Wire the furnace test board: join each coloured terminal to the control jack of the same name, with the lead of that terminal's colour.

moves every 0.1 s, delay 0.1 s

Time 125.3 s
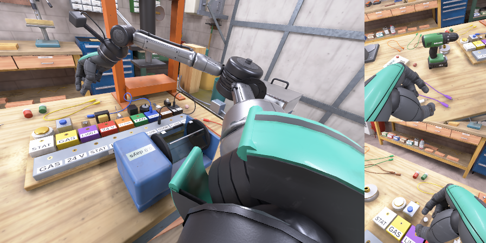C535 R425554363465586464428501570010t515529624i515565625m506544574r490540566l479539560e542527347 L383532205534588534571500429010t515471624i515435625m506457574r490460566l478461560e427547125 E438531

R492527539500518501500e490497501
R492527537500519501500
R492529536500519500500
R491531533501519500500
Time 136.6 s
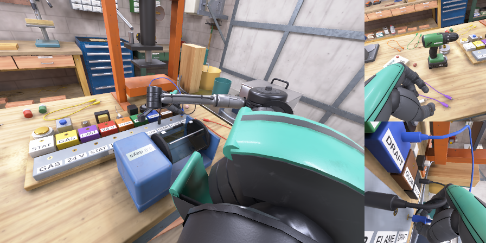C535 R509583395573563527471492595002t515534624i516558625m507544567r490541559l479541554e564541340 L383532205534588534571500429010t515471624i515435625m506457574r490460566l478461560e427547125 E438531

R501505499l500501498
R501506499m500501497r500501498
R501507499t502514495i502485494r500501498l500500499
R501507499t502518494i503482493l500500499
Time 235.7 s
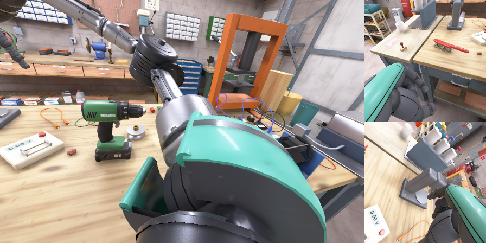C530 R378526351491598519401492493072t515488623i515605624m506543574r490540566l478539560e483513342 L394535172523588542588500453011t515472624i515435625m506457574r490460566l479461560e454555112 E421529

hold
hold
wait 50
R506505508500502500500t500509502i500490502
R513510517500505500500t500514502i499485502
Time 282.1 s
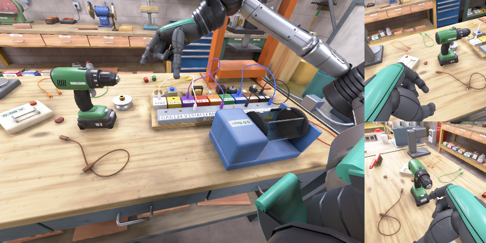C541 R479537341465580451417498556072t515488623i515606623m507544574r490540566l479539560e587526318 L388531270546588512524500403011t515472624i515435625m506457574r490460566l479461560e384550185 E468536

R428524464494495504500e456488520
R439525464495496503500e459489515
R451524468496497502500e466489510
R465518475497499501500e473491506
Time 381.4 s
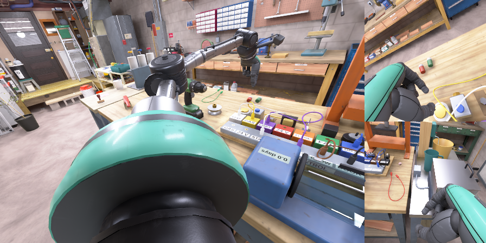C531 R607535170478588543589500546011t515528624i515565625m507543574r490541566l478539559e531534102 L577557417508600495447500415010t515471624i515436625m506457574r490460566l479461560e490522353 E580530

L487505486507508508500
L484507483508509510500t500496500i500504500
L483508482510510511500t500497500i500504500
L483508481511511512500t500497500i500504500
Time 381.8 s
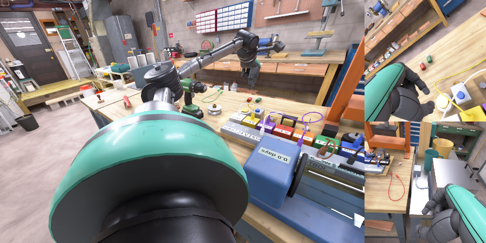C531 R607535170478588543589499546011t515528624i515565625m507543574r490541566l478539559e531534103 L572559412497600504439501421004t515467624i516439625m506457574r490460566l479461560e484530354 E580530

L483508480511511512500t499497500i500504500
L482509480512510511500t499497500i500505500
L481510480512510510500t500496500i501505500
L481510480512510510500t500496500i500505500
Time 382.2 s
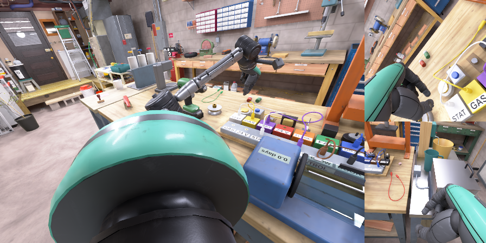C531 R607535170478588543589500546011t515528624i515565625m507543574r490541566l478539559e531534103 L563564403481595525425503434000t515463624i516445626m506457574r490460566l479461560e480555352 E580530

L481510481512510510500t500496500i500503500e485526490
L482510481512510509500t500496500
L482510481512509508500t500499500i500503499
L483511481512509508500t501494498i502508497m500500499r500500499l500500499
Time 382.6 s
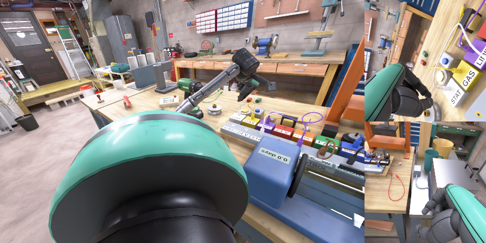C531 R607535170478588543589499546011t515528624i515565625m507543574r490541566l478539559e531534103 L556567396475587542417503444000t515460625i516447626m506457574r490460566l479461560e475564348 E580530

L486513483512508507500t501495498i501506498m500500497r500500497l500500497
L489516486510507505500
L493521492506504503500m501500497r500500497l500500497
L497524497m501500497r500499498l500499498
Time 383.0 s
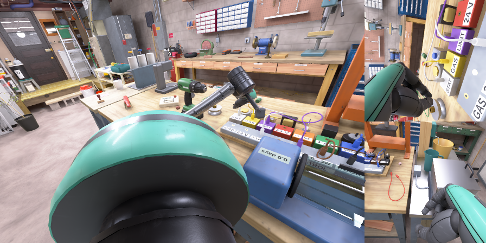C531 R607535170478588543589500546011t515528624i515565625m507543574r490541566l478539559e531534103 L550573389474575561410504457000t515460624i517449626m506457571r490460563l478461557e466575340 E580530

L500523499t500496499r500499498
L501520500
L500512500500500500500
Li501504499
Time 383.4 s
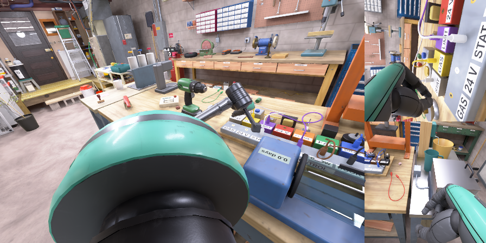C531 R607535170478588543589500546011t515528624i515565625m507543574r490541566l478539559e531534103 L549583389473574562410503457000t515460624i517449625m507457569r490459561l478460555e463578337 E580530

hold
Lt501496498
L501498501t501497499
L502489503496499499500t501500499i500499500m500500501r500500501l501501501
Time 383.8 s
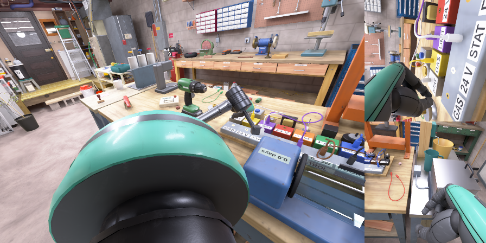C531 R607535170478588543589499546011t515528624i515565625m507543574r490541566l478539559e531534103 L549583389473574562410503457000t515460624i517449626m507457569r490459561l478460555e463578338 E580530

L502478504492498497500t500507500i499491501m499500504r500500502l500500502e511490512
L503467505488497495500t500511500i498485501m499500505r500501503l500500502
L504461507486497495500i498486500r500501503l500500502
L504457508485496494500i499491499r500500502
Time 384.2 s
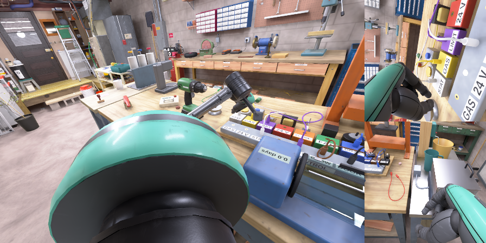C531 R607534170478588543589500546011t515528624i515565625m507543574r490541566l478539559e531534103 L551572390476583550412502453005t515469624i516440627m506457573r490460564l478460557e470571344 E580530

L503459507486496494500i499496499m500500501r500500502l500500501
L502466506488497495500l500500501
L502475504491497496500
L501487502l501501501
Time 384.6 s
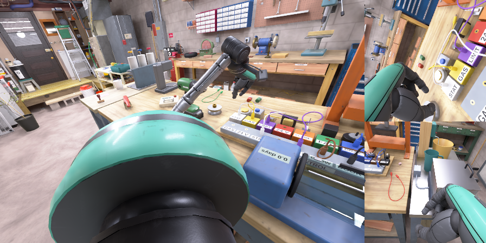C531 R607534170478588543589499546011t515528624i515565625m507543574r490541566l478539559e531534103 L552557392481593532414500449011t515472624i515435625m506457574r490460566l478460559e477561350 E580530

L500496501499500499500
L500500500t500499500
hold
hold
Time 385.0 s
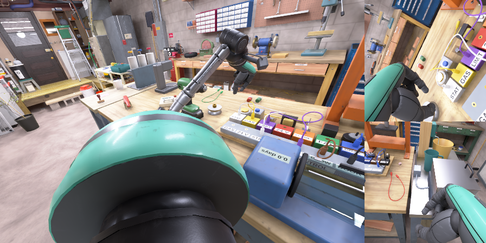C531 R607534170478588543589499546011t515528624i515565625m507543574r490541566l478539559e531534103 L553555393482594529414500448011t515471624i515435625m506457575r490460566l479461560e477561350 E580530

hold
B502502495
B507506481
B514511463
B520516450
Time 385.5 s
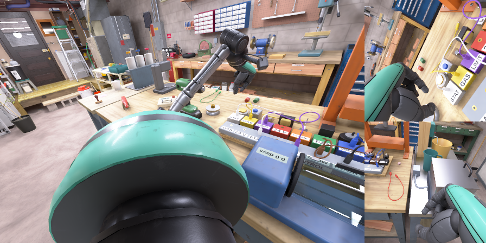C531 R607534170479588543589499546011t515528624i515565625m507543574r490541566l478539559e531534103 L553554393483594530414500448010t515471624i515435625m506457575r490460566l479461560e481561352 E580530

B523518444
B522517446
B517514457
B510508474
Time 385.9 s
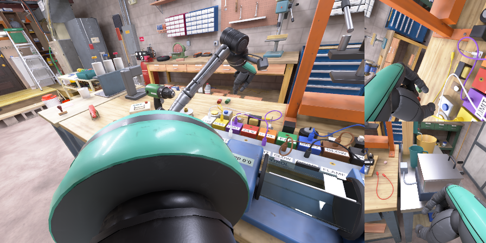C531 R607534169478588542589500546011t515528624i515565625m507543574r490541566l478539559e530534102 L553555392482594529414500448010t515471624i515435625m506457575r490460566l479461560e479561350 E580530

hold
hold
hold
hold
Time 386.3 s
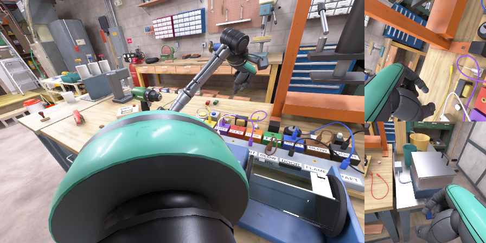C531 R607534170478588543589499546011t515528624i515565625m507543574r490541566l478539559e531534103 L553555393482594530414500448010t515471624i515435625m506457575r490460566l479461560e478561350 E580530

hold
hold
hold
hold
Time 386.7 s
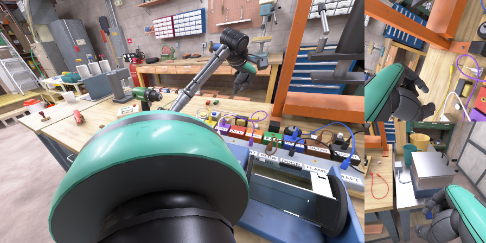C531 R607534170478588542589500546011t515528624i515565625m507543574r490541566l478539559e531534102 L553555392482594529414500448010t515471624i515435625m506457575r490460566l479461560e477561350 E580530

L501501504496498501500
L504504509492497502500
L507506514488495502500
L509508517485493502500
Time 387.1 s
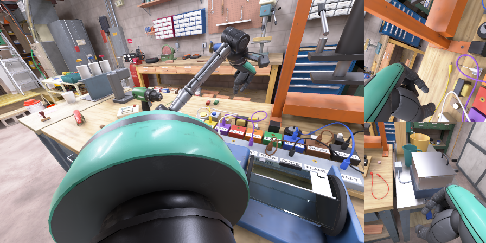C531 R607534170478588543589499546011t515528624i515565625m507543574r490541566l478539559e531534103 L554556395480596521416494446010t515471624i515435625m506457575r490460566l479461560e479555352 E580530

L509509519484491503500
L509510520484490502500
L509512520485489500500
L509513520486488498500
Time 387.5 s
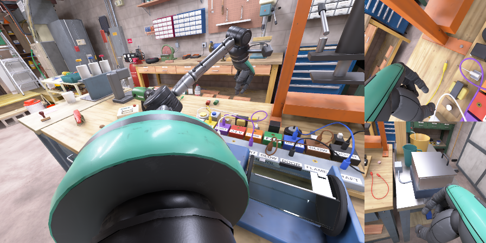C531 R607534170478588543589499546011t515528624i515565625m507543574r490541566l478539559e531534103 L557560402475597495425477438010t515471624i515435625m506457575r490460566l479461560e482537354 E580530

L509514520488487496500
L509515519490486493500
L509516517493487491500
L508516515495487489500
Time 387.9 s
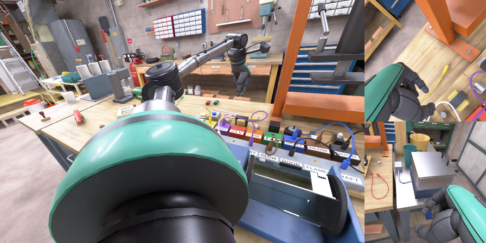C531 R607534170478588543589499546011t515528624i515565625m507543574r490541566l478539559e531534103 L561566409483596476435471430010t515471624i515435625m506457575r490460566l479461560e486527354 E580530

L506515512496488487500
L505515510498490486500
L504514508500491486500
L504514506500491486500
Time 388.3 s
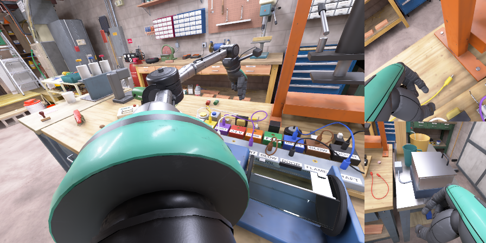C531 R607534170478588543589499546011t515528624i515565625m507543574r490541566l478539559e531534103 L564573414508595469444479420010t515471624i515435625m506457575r490460566l479461560e483536354 E580530

L504514504500492486500
L503514503501493486500
L502513502502494485500
L502514502502494485500
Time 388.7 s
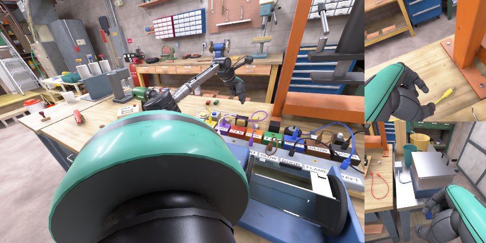C531 R607534170478588543589500546011t515528624i515565625m507543574r490541566l478539559e531534103 L567580416531591472450491414010t515471624i515435625m506457575r490460566l479461560e479555352 E580530

L502515502500494486500
L503516503498494487500e492523490
L503515502498494490500
L503513502498495493500
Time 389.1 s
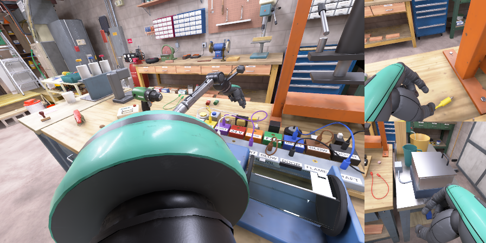C531 R607534170478588543589500546011t515528624i515565625m507543574r490541566l478539559e531534103 L569586417551583476457500410010t515471624i515435625m506457575r490460566l479461560e475566348 E580530

L502507501498497496500
hold
hold
L507509496501500499500
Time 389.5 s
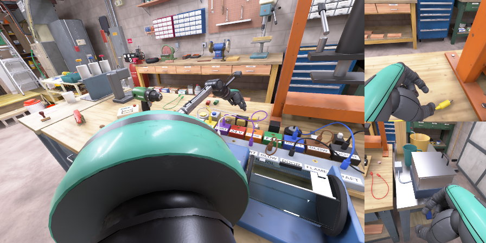C531 R607534170478588543589499546011t515528624i515565625m507543574r490541566l478539559e531534103 L570589418556580476461500408010t515471624i515435625m506457575r490460566l479461560e475568347 E580530

L515518492502499499500
L520525490502499499500
L520527490502499499500
L513523493
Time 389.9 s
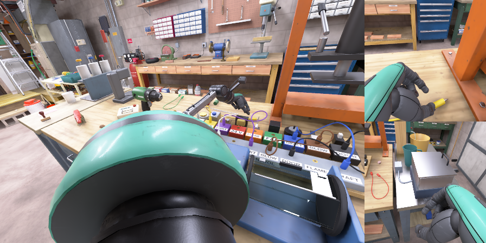C531 R607534170478588543589499546011t515528624i515565625m507543574r490541566l478539559e531534103 L575595415557580478461502408010t515471624i515435625m506457575r490460566l479461560e476570346 E580530

L506517497
L502512499
L500508500
L500506500
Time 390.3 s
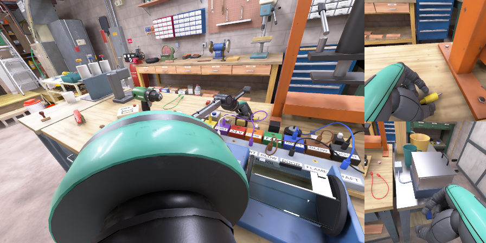C531 R607534170478588543589499546011t515528624i515565625m507543574r490541566l478539559e531534103 L579603413557579480462504408010t516471624i515435625m506457575r490460566l479461560e478573345 E580530

L500505500
Lt498501500
Lt497501500
Lt497499500i500502500
Lt497497500i500504500
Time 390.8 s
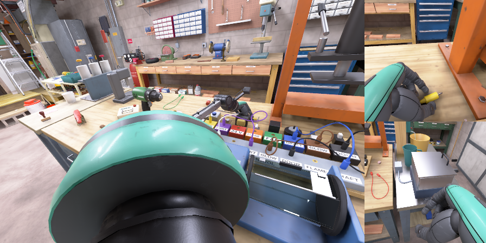C531 R607534170478588543589499546011t515528624i515565625m507543574r490541566l478539559e531534103 L579604413557579479462504408010t517470624i515435625m506457575r490460566l479461560e478573345 E580530

L500505500i500504500
Lt498497500i501505500
Lt498497500i501505500
Lt497497500i500505500
